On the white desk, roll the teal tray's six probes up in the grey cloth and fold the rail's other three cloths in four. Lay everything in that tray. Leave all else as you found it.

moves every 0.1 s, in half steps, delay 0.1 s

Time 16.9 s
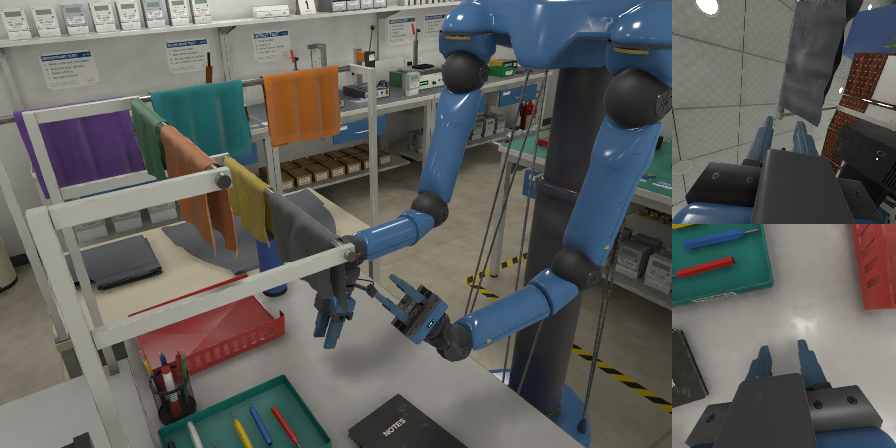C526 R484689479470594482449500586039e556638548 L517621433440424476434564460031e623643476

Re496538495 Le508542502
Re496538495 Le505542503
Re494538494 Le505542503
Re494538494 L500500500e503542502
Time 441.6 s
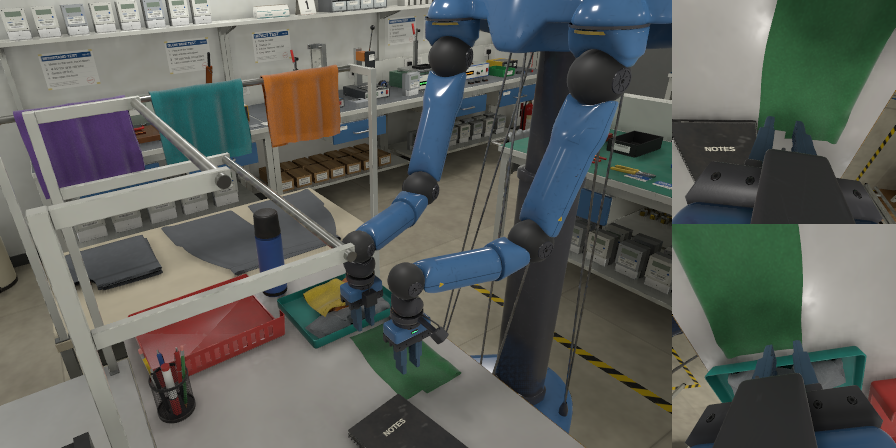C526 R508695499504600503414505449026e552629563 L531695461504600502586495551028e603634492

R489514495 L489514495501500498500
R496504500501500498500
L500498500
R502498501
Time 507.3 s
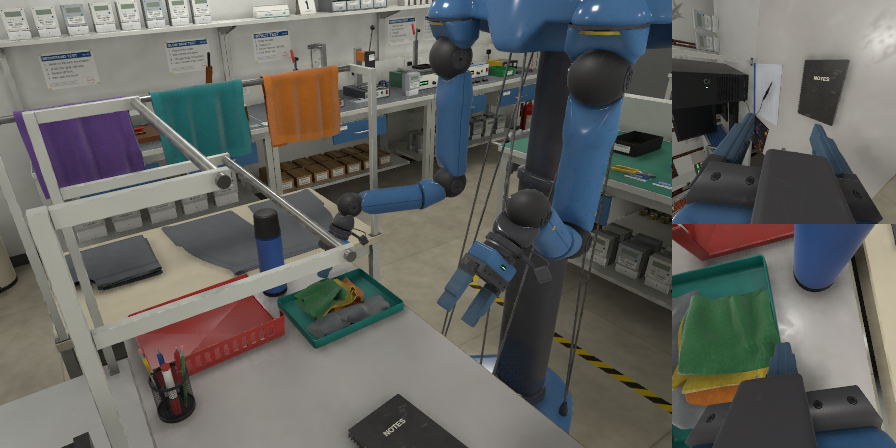C526 R480696561460588476448500585000e580638598 L548637431440571463560571537080e629639502

R503498493
R504498495
R504498495
R503498495
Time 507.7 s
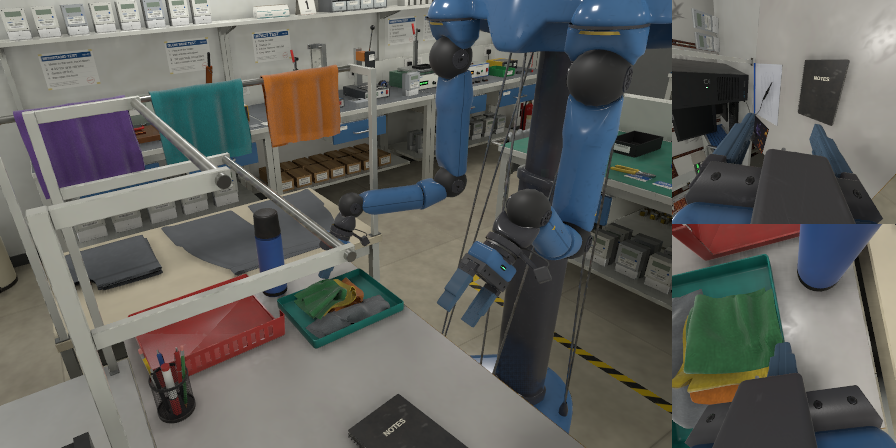C526 R481696560460588476448500585000e580638598 L548637431440571463560571537080e629639502

R502500496
hold
hold
R501490503
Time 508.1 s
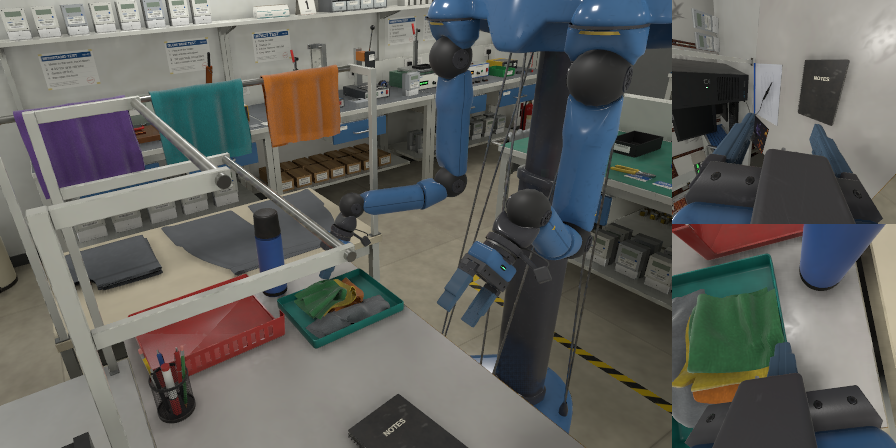C526 R481696559460588476448500585000e581638598 L548637431440571463560571537080e629639502

R502482505500500500510
R504482506500500500506
R506484507500500500507
R507486508
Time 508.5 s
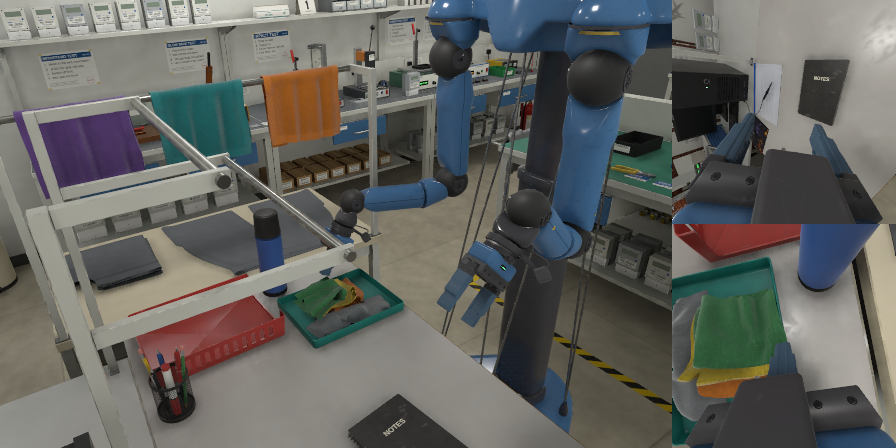C526 R482693560460588476448500585001e581638598 L548637431440571463560571537080e629639502

R511490510
R517494510
R524494514500500500511
R533496518
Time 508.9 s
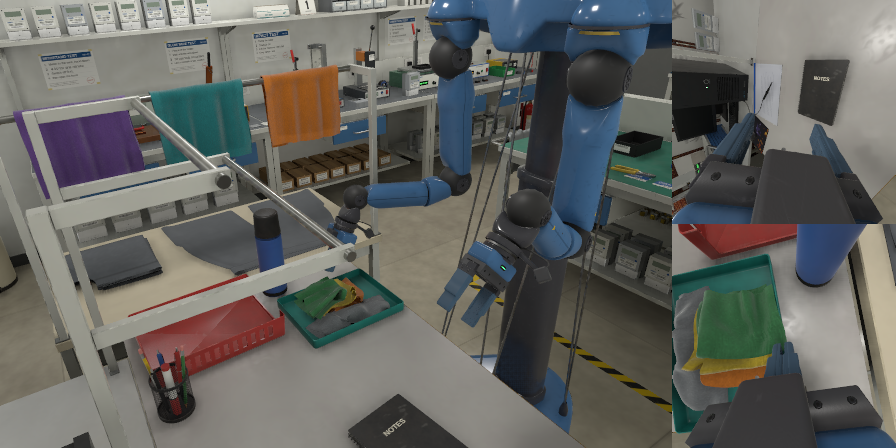C526 R485691562460588476448500585011e584638599 L548637431440571463560571537080e629639502

R539496521500500500505
R539496521
R537498520
R531502519
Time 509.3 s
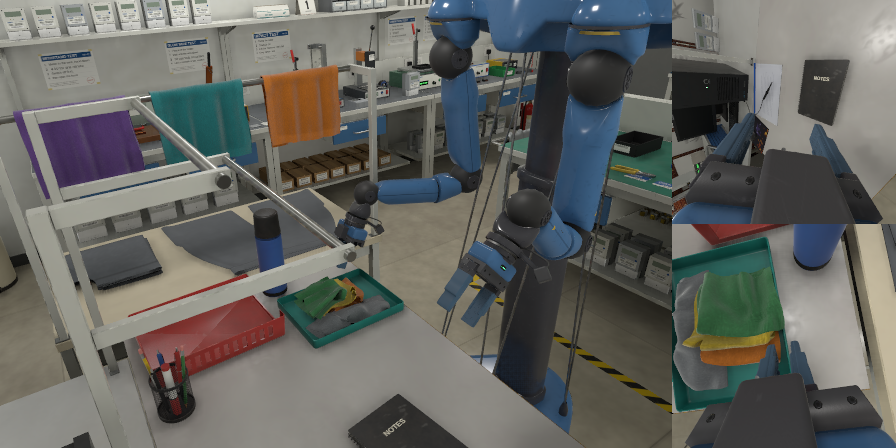C526 R493690567460588476448500585020e593637601 L548637431440571463560571537080e629639502

R525506517
R524510514
R523512513500500500504
R521514512
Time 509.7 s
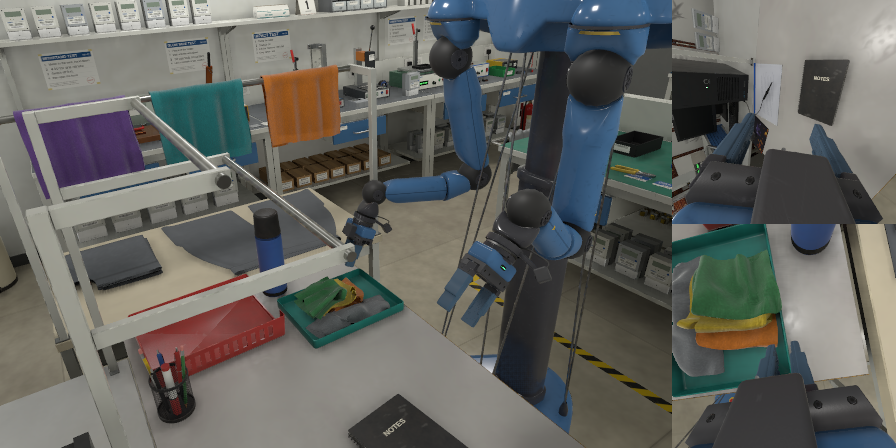C526 R499691570460588476448500585020e600635602 L548637431440571463560571537080e629639502

R517514510
R513510506
hold
hold
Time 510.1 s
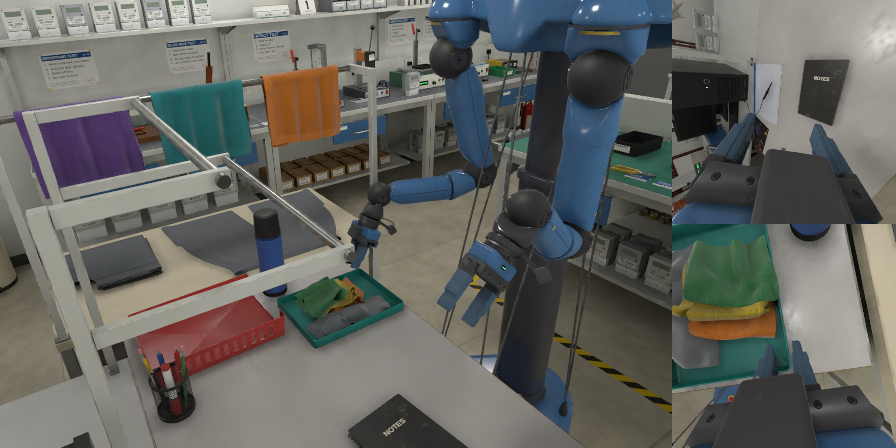C526 R502694572460588476448500585024e604634602 L548637431440571463560571537080e629639502

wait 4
L502504501
Re502510501 L500508500e500510500
Re502516501 L500514500e498518499
R500498500e502520501 L500518500e498522499
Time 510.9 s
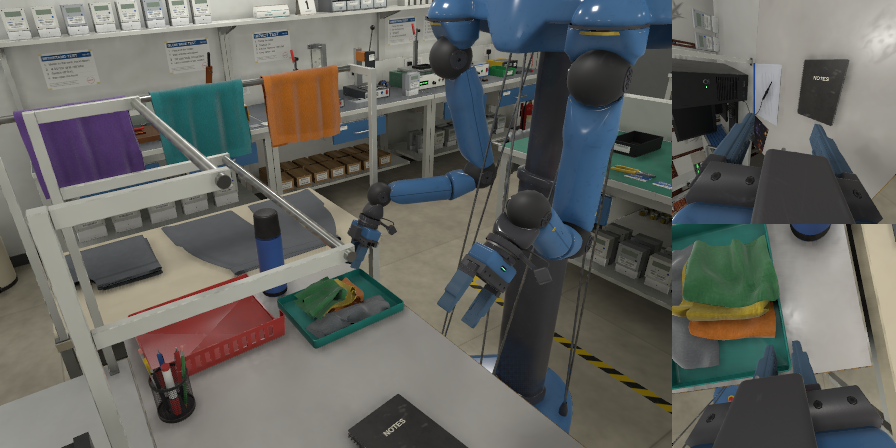C526 R502694572460588476448500585024e604635602 L548638431440571463560571537080e629639502

Re502522501 L500522500e500524500
Re502528501 L500526500e500528500
Re500530500 L500530500e500532500
Re500534500 L500532500e500534500
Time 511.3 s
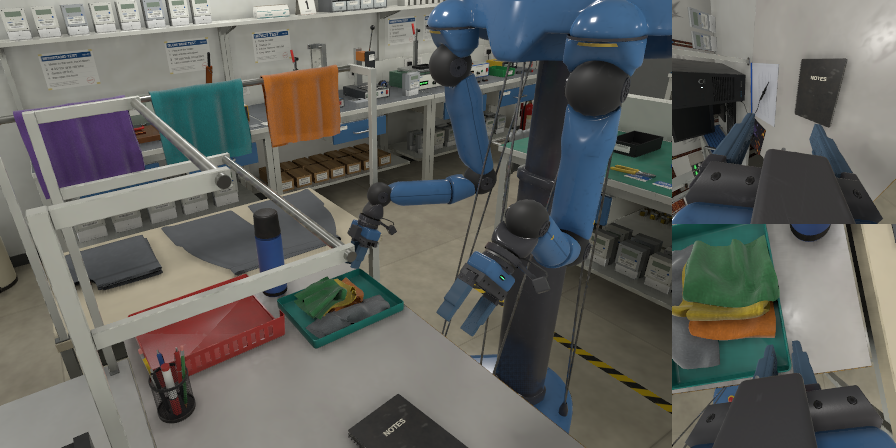C526 R502694572460588476448500585024e604640602 L548643431440571463560571537080e629645502

Re500538500 L500536500e500538500
Re498542499 L500538500e500540500
R498498499e496542498 L500540500e500540500
Re494542499 L500540500e502540501
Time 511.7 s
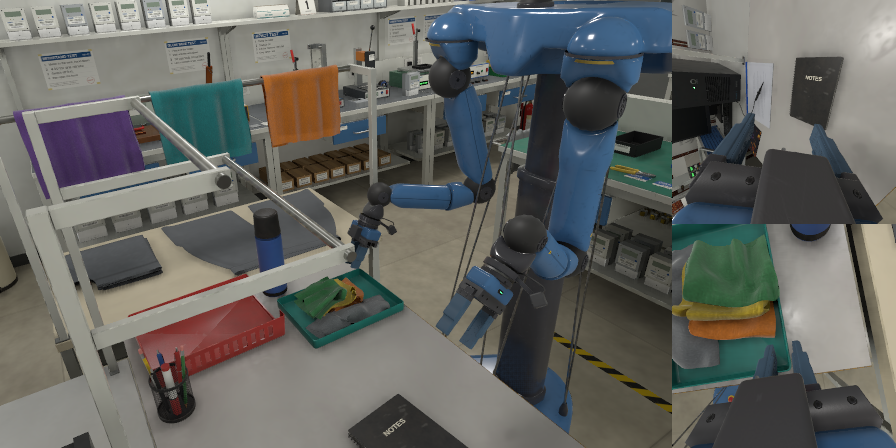C526 R502694572460588476448500585024e604648602 L548651431440571463560571537080e629653502

Re494542499 L500542500e502540501
Re494542499 L500544500e501540503
Re492542498 L502544501e503540504
Re492542498 L502542501e501540503
